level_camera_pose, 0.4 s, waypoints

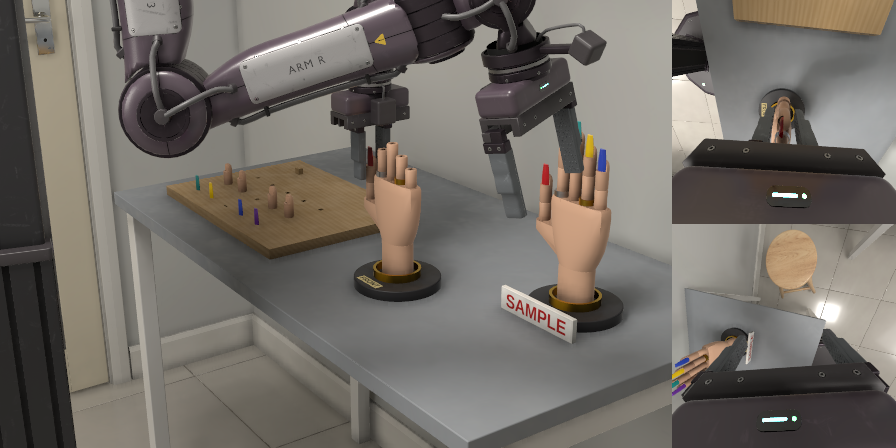R 213 322 1009, 24 97 -1, -65 16 -74, 110. L 42 431 1442, 0 100 0, 85 0 53, 29. Base. Camera 1346, -1 34 94, 100 2 0
R553580502524597499435516426110 L511608611500600500585500553029 B500500500

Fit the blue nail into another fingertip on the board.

R553580502525597499435516426110 L509590612500600500585500553029
